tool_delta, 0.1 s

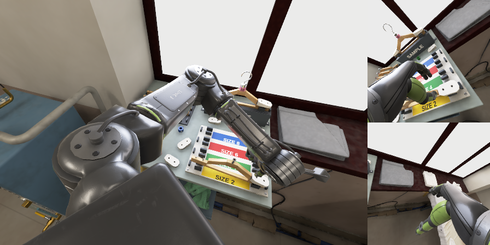R 516 241 154, 0 100 0, 81 0 59, 96, tips 15 -12 123, 21 106 124, 4 106 125, -13 107 122, -28 104 102. L 260 536 273, -2 100 2, -24 1 -97, 41, tips 15 -19 124, 23 -75 126, 7 -75 125, -10 -41 58, -22 -40 52. Base. Head 54 48. Camera 640, 0 74 67, 100 0 0

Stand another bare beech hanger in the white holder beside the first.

R501500500500500500500 L450467475500500501501t500500500i500500500m500500500r500501507l501501506 B500500500
